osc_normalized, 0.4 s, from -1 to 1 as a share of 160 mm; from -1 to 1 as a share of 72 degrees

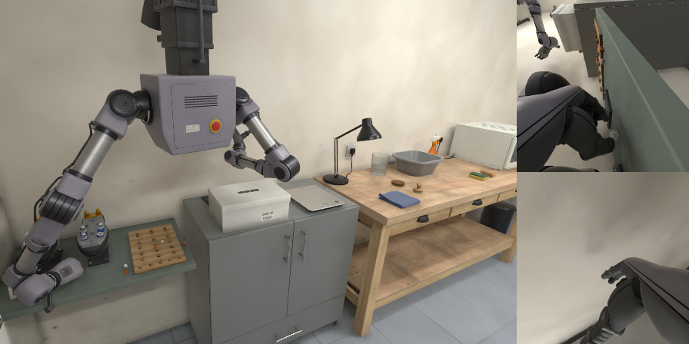R 237 -423 529, 2 -73 68, 82 40 41, 96, tips 15 -12 123, 26 105 124, 5 106 125, -16 106 122, -40 102 103. L 181 444 28, 87 -4 -50, -6 98 -18, 16, tips 15 -25 124, 22 -68 125, 5 -44 74, -11 -40 66, -27 -37 59. Base. Camera -1000 482 813, 73 -59 -34, -62 -78 3

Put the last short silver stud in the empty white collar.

[0.000, 0.000, 0.000, 0.000, 0.000, 0.000, -1.00, 0.000, 0.000, 0.000, 0.000, 0.000, 0.000, 0.000, 0.000, 0.000, 0.000, 0.000, 0.000, 0.000, 0.000, 0.000, 0.166, -0.020, -0.060, 0.000, 0.000, 0.000, 0.66, 0.000, 0.000, 0.000, 0.000, 0.000, 0.000, 0.000, 0.000, 0.000, 0.000, 0.000, 0.000, 0.000, 0.000, 0.000, 0.000, 0.000, 0.000]
